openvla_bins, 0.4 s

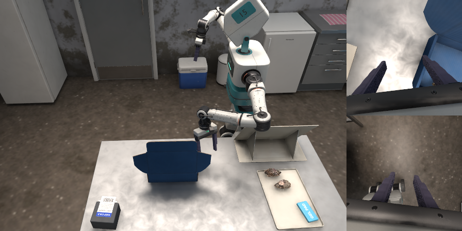R 169 -429 1990, -12 72 68, 24 -64 73, 50. L 199 211 1572, 14 88 46, -88 32 -36, 97. Base. Camera 1333, -2 -75 -66

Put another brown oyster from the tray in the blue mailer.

128 128 128 128 128 128 99 206 154 108 121 90 88 177 128 128 128
